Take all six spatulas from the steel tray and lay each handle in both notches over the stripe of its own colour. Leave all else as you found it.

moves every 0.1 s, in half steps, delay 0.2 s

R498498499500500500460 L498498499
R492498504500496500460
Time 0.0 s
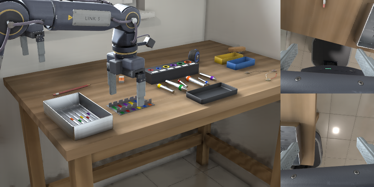C522 R486604490500600500568500426110e422534446 L401595564500600500568500426110e324529549

R484498511500488500460
R465498523500472500500 L497500500
R443498539500454500460
R426502552500438500460
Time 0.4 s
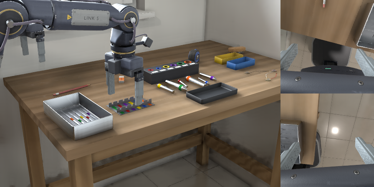C522 R482605493500600500575500434090e421533445 L401595564500600500568500426110e324529549

R413508562500426500460
R406518567500422500460
R406526567500422500464
R408534565500422500500
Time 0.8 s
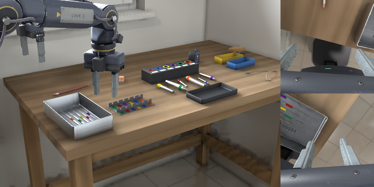C522 R468606503500600500596500472040e418532445 L401595564500600500568500426110e324529549

R406540564502424501500
R410538562502426501500
R420530555500434500500
R437524543500448500500
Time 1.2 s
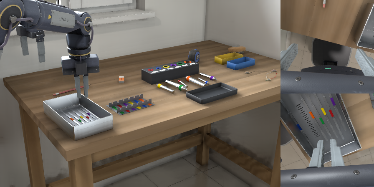C522 R446615519500600500594500534011e418532450 L401595564500600500568500426110e324529549

R461514525502468501500
R480506513502484501500
hold
hold
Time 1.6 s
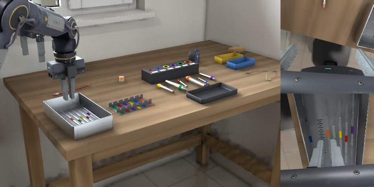C522 R437618526500600500581500559011e419533454 L401595564500600500568500426110e324529549

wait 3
R498498499
hold
hold
R495522496
R492546494
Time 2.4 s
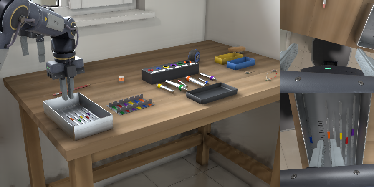C522 R437618526500600500581500559011e419533454 L401595564500600500568500426110e324529549

R494566495
R497568498
R498556499
R498536499
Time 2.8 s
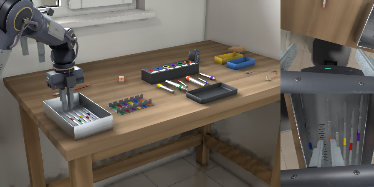C522 R436629525500600500581500559011e421534456 L401595564500600500568500426110e324529549

R498522499
R497514498
R494506498
R491504496
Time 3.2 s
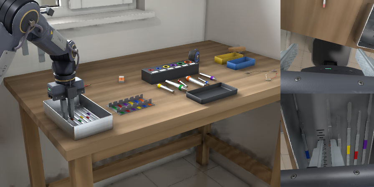C522 R436636525500600500581500559011e423536460 L401595564500600500568500426110e324529549

R489504492500500500500
R487504490
hold
hold
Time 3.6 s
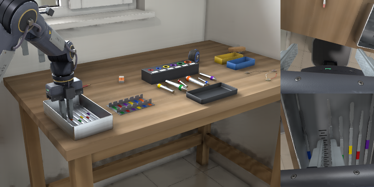C522 R434636524501600501581499559012e423535459 L401595564500600500568500426110e324529549

hold
R497498498
R500494497
R508492499
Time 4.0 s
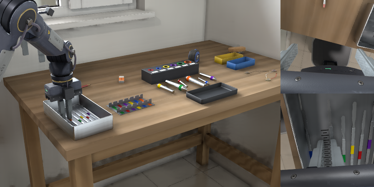C522 R434636524500600500581499559011e422535459 L401595564500600500568500426110e324529549

R516492499
R515496496
R512502497
R506506499
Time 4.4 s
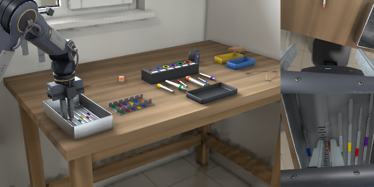C522 R436635524500600500581500559011e423535458 L401595564500600500568500426110e324529549

R500508500
hold
hold
hold
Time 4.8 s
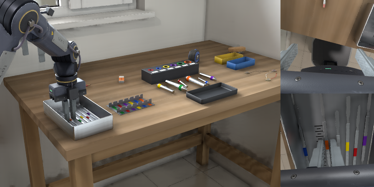C522 R437637523500600500581500559011e424536459 L401595564500600500568500426110e324529549

R498498499500500500496
R498500499
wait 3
R498498499500500500497
hold
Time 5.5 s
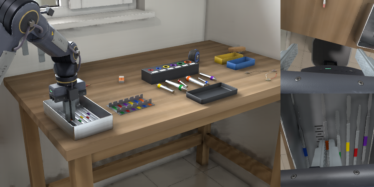C522 R437637523500600500581500559006e424536459 L401595564500600500568500426110e324529549

hold
R498498499500500500504
hold
R503490502
R512476507501500498500
R531454519502500497500
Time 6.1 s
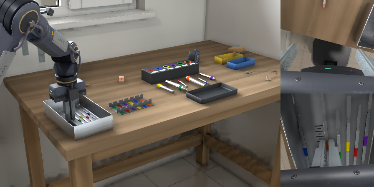C522 R438636524500600500581500559005e424536459 L401595564500600500568500426110e324529549

R555430534504500495500
R574428548505502494500
R588446557504502491500
R595472560506502489500
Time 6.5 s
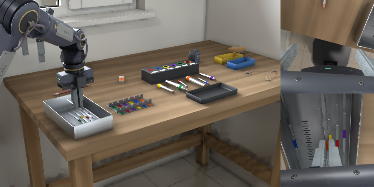C522 R448624530503600503581496558005e424536459 L401595564500600500568500426110e324529549

R595490560507500490500
R597498561507500490500
R597500561507502490500
R598500562506502489500
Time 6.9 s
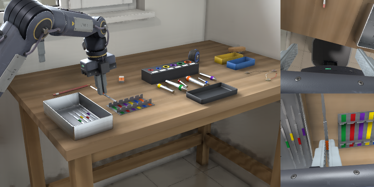C522 R466620542508600506581490558005e429542467 L401595564500600500568500426110e324529549

R597502561506502489500
R591516559507500490500
R583538553507500490500
R567550541
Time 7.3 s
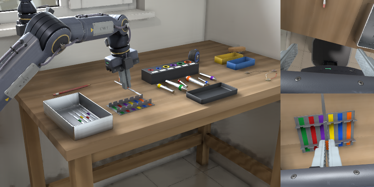C522 R487620555514599510581483556005e436554481 L401595564500600500568500426110e324529549

R541544526504502495500
R520530513
R506512505
hold
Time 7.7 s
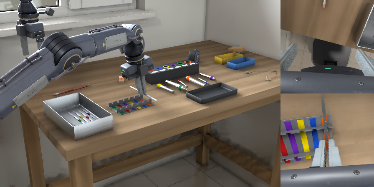C522 R499630563518598513581478555005e441571493 L401595564500600500568500426110e324529549

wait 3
R500500497
R500504497
R500506497500498497500
R497506498
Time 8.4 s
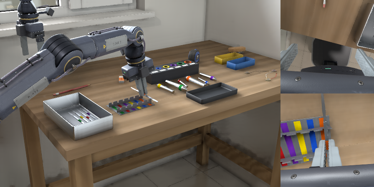C522 R500631563518597513581478555005e441572493 L401595564500600500568500426110e324529549

R497506498500500500500
R498508499
R498510499
R498510499
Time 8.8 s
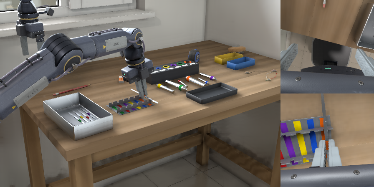C522 R500633563519597513580477555005e441571493 L401595564500600500568500426110e324529549

hold
R498502499
hold
hold
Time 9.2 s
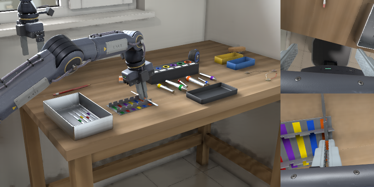C522 R500635563519597513580477555005e442572493 L401595564500600500568500426110e324529549

R498498499500500500510
R498498499500500500506
hold
hold
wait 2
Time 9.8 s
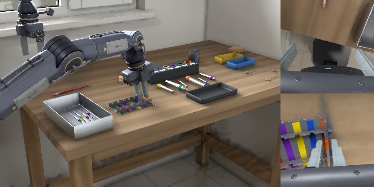C522 R500635563519597513580477555015e442572493 L401595564500600500568500426110e324529549

R497490498
R497476498
R489454492
R476438482499500502500
